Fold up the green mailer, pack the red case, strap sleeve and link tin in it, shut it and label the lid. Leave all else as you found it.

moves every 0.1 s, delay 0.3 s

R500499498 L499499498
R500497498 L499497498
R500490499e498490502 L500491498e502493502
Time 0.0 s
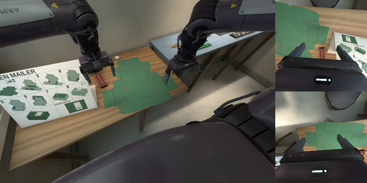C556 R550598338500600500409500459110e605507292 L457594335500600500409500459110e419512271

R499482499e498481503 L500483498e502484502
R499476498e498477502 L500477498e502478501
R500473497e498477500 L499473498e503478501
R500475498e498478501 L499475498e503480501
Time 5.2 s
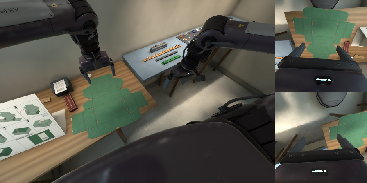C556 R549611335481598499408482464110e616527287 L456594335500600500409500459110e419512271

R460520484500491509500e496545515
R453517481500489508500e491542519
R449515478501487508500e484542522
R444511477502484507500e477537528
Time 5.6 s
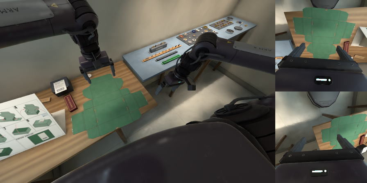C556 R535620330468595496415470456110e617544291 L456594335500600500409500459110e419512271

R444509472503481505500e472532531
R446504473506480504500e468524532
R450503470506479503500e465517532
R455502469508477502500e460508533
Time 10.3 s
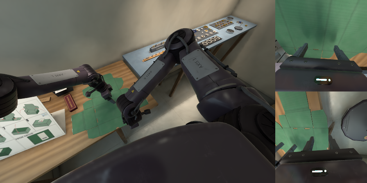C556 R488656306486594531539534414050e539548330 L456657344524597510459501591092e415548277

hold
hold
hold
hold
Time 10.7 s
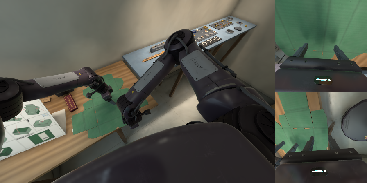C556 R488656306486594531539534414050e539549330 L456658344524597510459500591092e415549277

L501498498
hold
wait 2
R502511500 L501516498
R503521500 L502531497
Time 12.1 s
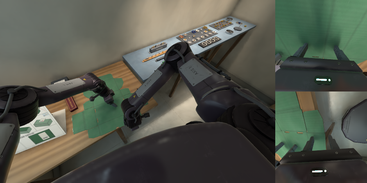C556 R488669308487594531539534414050e541559331 L456668345524596511459500591091e418558279

R497494505 L502513493
R497490505 L502513492
R497487506 L502513491
R497485507500500500500 L503513491
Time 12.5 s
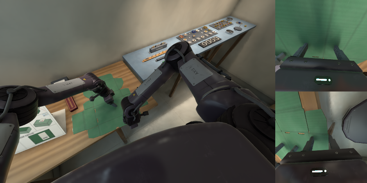C556 R487669310487594530539533414051e542558331 L456668345524596511459500591091e418558279

R496484508497500499500 L503513490
R496483509496501498500
R495482511495501498500 L503513491
R494483512493500498469
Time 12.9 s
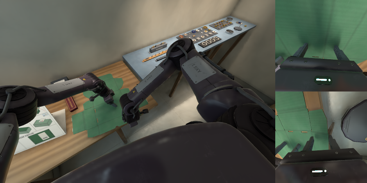C556 R487664311488596527540529413051e544555331 L456668345524596511459500591091e418558278

R493484514491500498500e508486501 L502513492
R492485516489500499500e510487501
R491487520489500502500e515490501 L501513494
R489491524491500505500 L501513495
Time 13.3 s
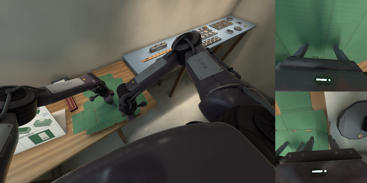C556 R485657315493599515541517410050e547549332 L457668345524596511459500591091e418558278

R489497525493499508500 L500513496
R489502525495499509500 L500513497
R490508524497500508500
R490514523498500506500
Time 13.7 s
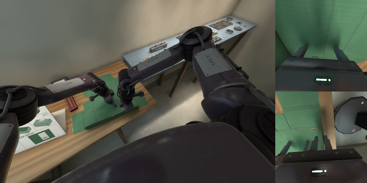C556 R481653324487599500541505409020e554547333 L456668345524596511459500591091e418558279

R492515518
R494514512
R496513508
R497513508501501501500 L500513498
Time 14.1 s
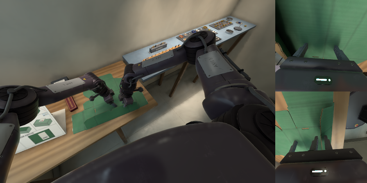C556 R477658333478597496541505409020e555550332 L456668345524596511459500591091e418558279

R497512507
R498510505
R500503500e501499500
R503494495e507494500 L500511498
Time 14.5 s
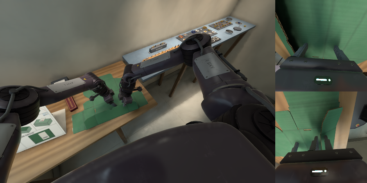C555 R476660335478597495541505409021e553552333 L456668346524596511459500591091e418559280

R506488486e510490500 L500500497
R510484478e515491499 L497488495500499501469
R513486470e517493499 L484478483500499503500
R514489467 L472474468500500505500
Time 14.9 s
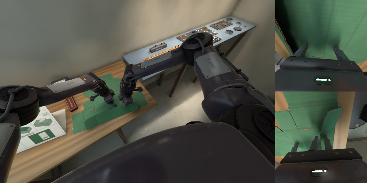C556 R478657331478597496541505409020e556549332 L456668345524597510459500591092e418558278

R509481477 L465476460499500507500e467473481
R504472491501501499540 L464476462499500507500e472472480
R517482500503510492500 L464479464499500507500e473476478
R533496501505519485500 L465481464499499507500e476478477
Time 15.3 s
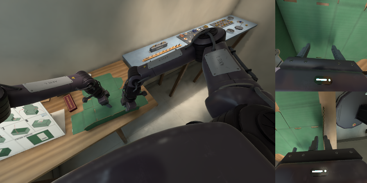C556 R483650319477597496541506409020e563546330 L446658333517598510458498591061e405547271

R540500501507523482500 L469481461499498507500
R539500500507522482500 L475483456498495507500e477490473
R525500499504514489500 L485489450497488508500e480499475
R509500499502505496500 L495495447497482508500
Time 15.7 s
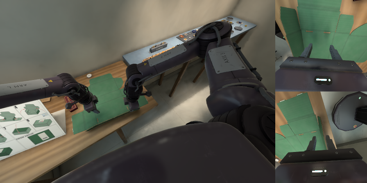C556 R495646320495600507519507402048e561542330 L432649317506599510457494590060e393536259

L502498445496479508500
L504498450497480507500
L503499469498488504500
L501500489
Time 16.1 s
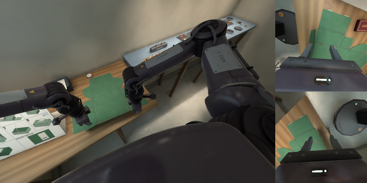C556 R501645320506599511508510401060e559541331 L428645295493600505438491578060e386536251

hold
hold
hold
hold
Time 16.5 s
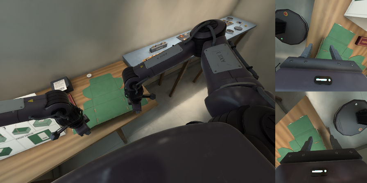C556 R501645320506599511508510401060e558541331 L428645287489599503430490571060e385536250

hold
R501500499 L502500499
hold
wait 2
R500512503 L501513502500499501500
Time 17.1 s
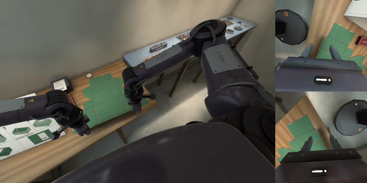C556 R501646320506599511508510401060e558541331 L429645287489599502430491571060e386536250

R500524506500499500460 L501525505500498501460e510513517
R500526506500499500460 L500526505500499501460e507514512
R499520504500500500460 L499520503500500500460e504513507
R500512500 L500512500500500500500e501512503
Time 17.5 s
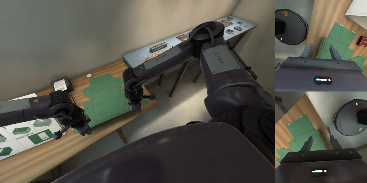C556 R501651322506599510508510401060e557545332 L429651288488599502429490570060e387540254

R500504499500499500460 L500504500501500500460e499508500
R500501499500497500462 L499501499500503500460e498506498
R500499501501494500500 L499500500500506501471e498505499
R500498503501491499500 L498499503500508501500
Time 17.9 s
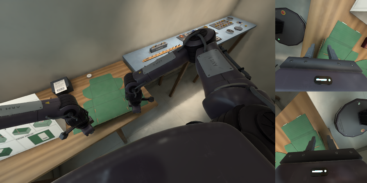C556 R501658323507599510509509401024e556548331 L429657289488599502429490570029e388544254

R500499504500489499500 L497499503500509501500
R500501505500485499500 L498499501499506501500
R499500507501480498500
R496500510501472497500
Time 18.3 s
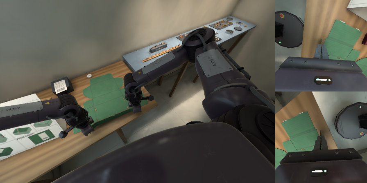C556 R500657324506599512521510403002e555547332 L428658290487599503438489578002e388545254

R493500512501464497500 L500500499500500500500
R489500513502456496500e494497500
R485499512502451496500
R482500509502449496500e495500500
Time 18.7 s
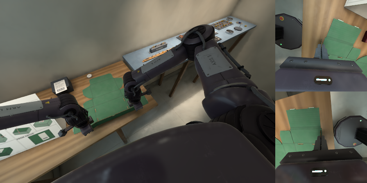C556 R498657329505599516558510419002e553544332 L427658291487599503439490579002e388545254

R480500506502449496500e494500500 L500499500500502500500
R479500502502449495500e490500500 L498499503500509501500
R479500498502449495500e491501500 L496499506500517502500
R480501493502449495500e491500500 L495498511500527503500e501502502
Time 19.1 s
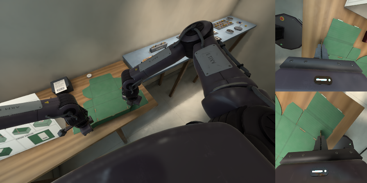C556 R491656334498598520598506481002e550543332 L427657290487599502440490580002e388545254

R481501489502449495500e492503500 L496497514499536504500e502501502
R483502486502449495500e491501500 L498497517499543505500e505497505
R486502483502450495500e491501499 L501496521499548505500e503499506
R490503481502451495500e492502499 L505497521499550505500e504499507
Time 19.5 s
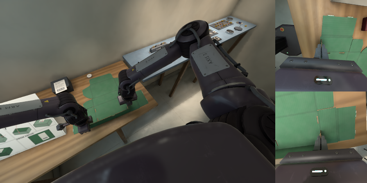C556 R482655332490598519584498554002e547542332 L425657295486599506476490597002e388544254

R493503480502452494500e490500499 L509497520499550505500e504501506
R497503481501457495500e493503500 L513497518499550505500e505501507
R499503484501465495500e493503499 L516498516499551505500e506498508
R501503490501480496500 L519498513499550505500e506500507
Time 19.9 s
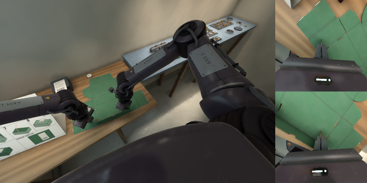C556 R476656325484598513525492597002e545542331 L426656304487598514548494588002e390544256

R501502497500496498500 L521498509499550505500
R502501506499518499500 L522498505499550504500e504501506
R503501515498537501500 L523499501499550504500e504502506
R507501519497548502500 L523499497499549504500e503502504
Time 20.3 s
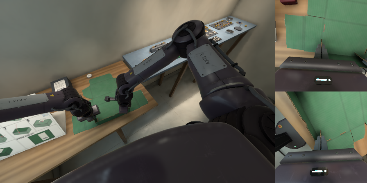C556 R476656321483598509493490599002e545542331 L434656310492598519596502530002e392543260

R511501519497552503500 L521499494499547504500e503502504
R515501516497552503500 L517499492500542503500
R516501513497548503500 L513497491500535502500e501499502
R511501507498530502500 L508497494501521501500
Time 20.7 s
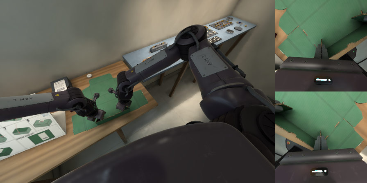C556 R478655328485598515555495583002e549547331 L443657309500598518590508457002e394543262

R505502503499512500500 L503498498502504499500
R501502500e496503499 L495497503503483497500e492512492
Re496502500 L487496509503464496500
L479496510504451495500
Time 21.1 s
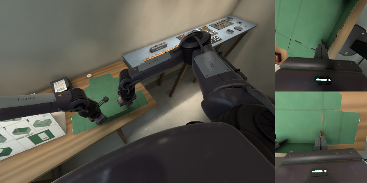C556 R482655332489598519586500551002e553550331 L446657307502599516572509432002e395543262

R501502498500500498500 L479497505504448495500
L479497501504448495500
L481498498504453495500
L488498498503471497500e495505493
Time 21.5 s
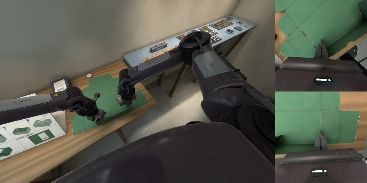C556 R482655333489598519586500550002e553550331 L439656310496598519599506490002e391549258

Le500500499
hold
L502499500501500499500
hold
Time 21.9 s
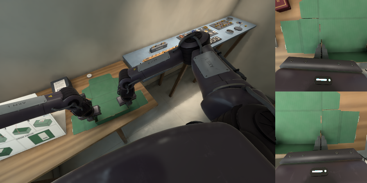C556 R482655333489598519586500550002e553550332 L433656310492598519594501534002e389552255

R503502498 L502499500
R508501498 L507498500
R514502499500501499500 L513498501
R517502500 L516498502501501500500
R516502499500501499528 L515500502501501500528
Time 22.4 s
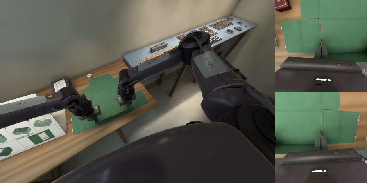C556 R482655333490598519586499550002e554550331 L434656310492598519594501534002e389552256

R511502499 L509500501
hold
hold
hold
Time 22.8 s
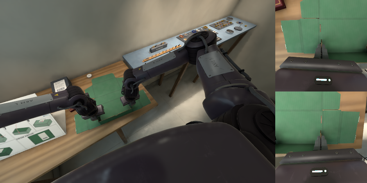C556 R488655333490598519587499550002e558549331 L439656310492598519594501533002e392553259

R500499499500501500500
R501498499500502500500 L500499498500499500500
R504497500500509501500 L497497497500492499500
R506494501499515502500 L495495496501485498500
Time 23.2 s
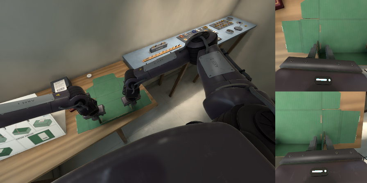C556 R489656333491598519587499549030e558550331 L439656311492598520594501533030e392553258

R506487500499511501500 L496488496501488499500
R503480498500504500500 L499480496
R502476497 L501475497
R501477500500500500520e502486500 L502477498499497499540
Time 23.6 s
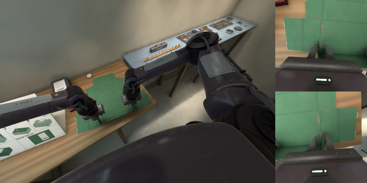C556 R490654333492598519593501536030e560549331 L438654310491598519589499546030e390553257

R499487518498498499500 L502488508498482494540e504495505
R499500538497496498500 L503500519496466488540
R498507548496496498500 L504505526495458486540
R498511548496496498500 L504506526494456486540
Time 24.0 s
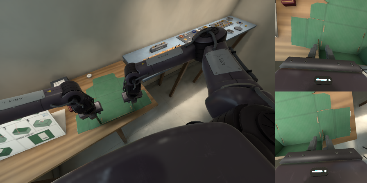C556 R491644334492598519594501535030e562544331 L438644310491598518585498552030e390548257

R497518542497497500500 L504504525495456486540
R496526536498498503500 L504503524495457485532
R495532533499499504500 L505504524495457485500
R495532530499500504500 L504506525496458486500
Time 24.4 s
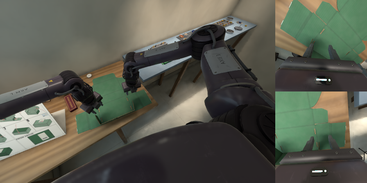C556 R490649354494599513591500541050e557546331 L440647320504600508536491593066e394555260

R496520518 L504511528497467490500
R499506505 L504516530498478493500
L506522530499489496500
R501499498 L505526527
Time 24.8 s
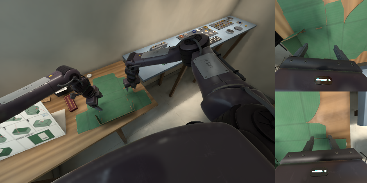C556 R488662369489599510591506541050e551554331 L441650332520598509472497596090e398563262

L504522516
L501514505
L498507499
hold
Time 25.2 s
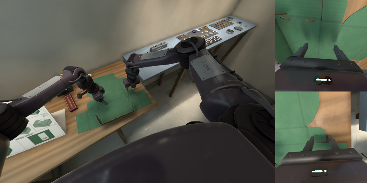C556 R487663369489599510591506541050e551554331 L443660345524597510458501591090e410568270

hold
hold
hold
hold
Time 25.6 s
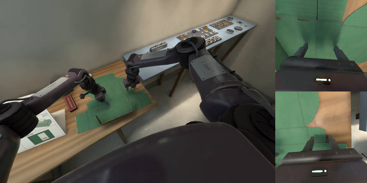C556 R487663369489599510591506541050e551554331 L443663345523597510459500591090e411569270

L500498498
hold
hold
hold
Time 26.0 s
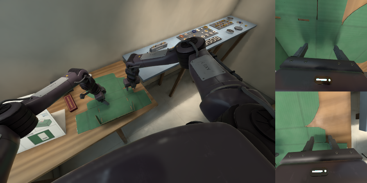C556 R487663369489599510591506541050e551554330 L443663345523597511459500591090e411569270

L500506498500499500500
R500500499 L500513498
R499507499 L501515498
R498514499500499500500 L500513498
R498513499 L500512498
